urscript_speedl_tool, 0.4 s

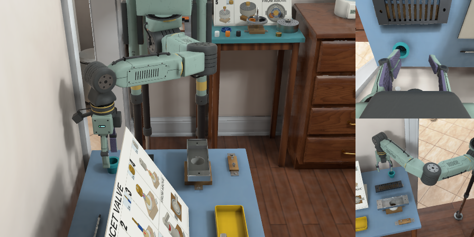R -212 767 1108, 0 100 -1, 1 -1 -100, 69. Base. Camera 1674, -1 51 86, 100 1 0

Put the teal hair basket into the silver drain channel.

speedl(in_tool([0.001, -0.043, 0.027, 0.00, 0.00, 0.00]), a=5)
rq_move(109)
set_base([0.000, 0.000, 0.000])
